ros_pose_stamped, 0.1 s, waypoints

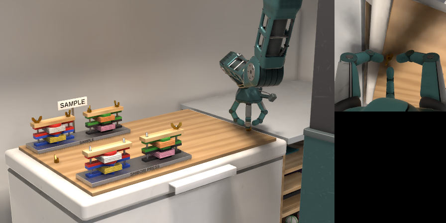R 388 -245 27, 0 0 -100, 36 93 0, 32, tips 0 -26 135, 21 12 135, -20 12 135. Base. Camera -779 1239 618, 70 -66 -27, -69 -73 -1
pose: {position: {x: 0.3882, y: -0.2447, z: 0.0274}, orientation: {x: 0.183, y: 0.983, z: -0.001, w: 0.000}}
gripper: {position: 0.0320}
thumb: {thumb_x: 0.0000, thumb_y: -0.0255, thumb_z: 0.1354}
index: {index_x: 0.0207, index_y: 0.0120, index_z: 0.1353}
middle: {middle_x: -0.0203, middle_y: 0.0117, middle_z: 0.1352}
base: {forward: 0.0000, left: 0.0000, turn_left: 0.000}

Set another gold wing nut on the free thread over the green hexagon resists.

pose: {position: {x: 0.3883, y: -0.2448, z: 0.0134}, orientation: {x: 0.182, y: 0.983, z: -0.001, w: 0.001}}
gripper: {position: 0.0340}
thumb: {thumb_x: 0.0000, thumb_y: -0.0249, thumb_z: 0.1367}
index: {index_x: 0.0222, index_y: 0.0122, index_z: 0.1361}
middle: {middle_x: -0.0215, middle_y: 0.0128, middle_z: 0.1358}
base: {forward: 0.0005, left: 0.0000, turn_left: 0.000}
